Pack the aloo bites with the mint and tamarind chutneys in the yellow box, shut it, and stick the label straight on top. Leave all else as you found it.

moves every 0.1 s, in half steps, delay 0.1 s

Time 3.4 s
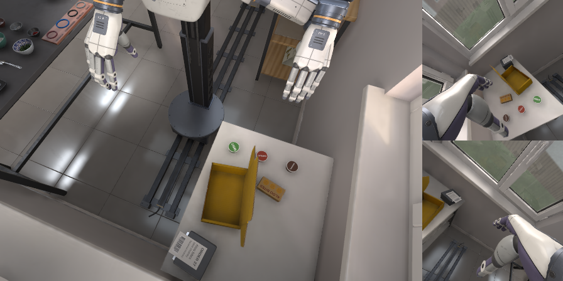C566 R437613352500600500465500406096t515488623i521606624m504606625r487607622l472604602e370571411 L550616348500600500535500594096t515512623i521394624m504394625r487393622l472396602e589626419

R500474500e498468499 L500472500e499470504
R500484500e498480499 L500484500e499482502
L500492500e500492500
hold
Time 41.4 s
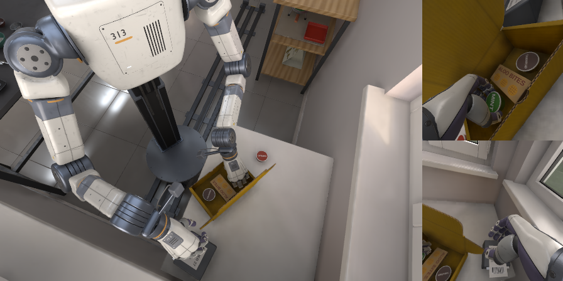C566 R486667255526594522564500423026t515526624i521567625m504568625r487568622l472570609e391661294 L519725309513599505463500593042t516482624i521425625m504425626r487431622l472429610e522671410

Lt500503500i500497500m500497500r500496500l500496500
Lt500505500i500495500m500495500r500494500l500494500
Lt500510500i500490500m500489499r500485500l500485500
Lt499507500i500493500m500492499r500488500
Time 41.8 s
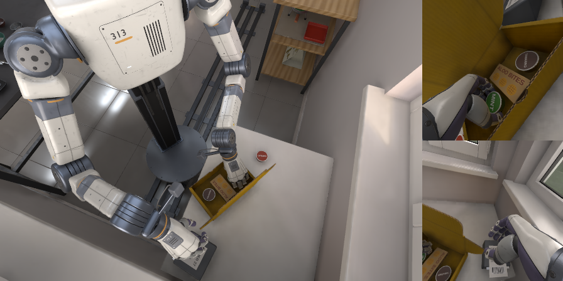C566 R486667255526594522564500423026t515526624i521567625m504568625r487568622l472570609e391661294 L519726308513599505463500593051t516486624i521421625m504421626r487426622l472424610e522671410

Lr500490500
Lm500499500
L500492500
L500480500
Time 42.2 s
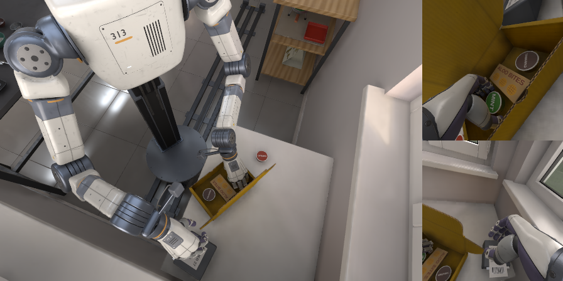C566 R486667255526594522564500423026t515526624i521567625m504568625r487568622l472570609e391661294 L519726309513599505463500593063t515492624i521415625m504414625r487414622l472413610e522671410

L500462500t500499500
L500446500497500500500e516492502
R506500505499500502500 L500442500491498498500e516494509
R516502512495500504500 L500452503484494498500
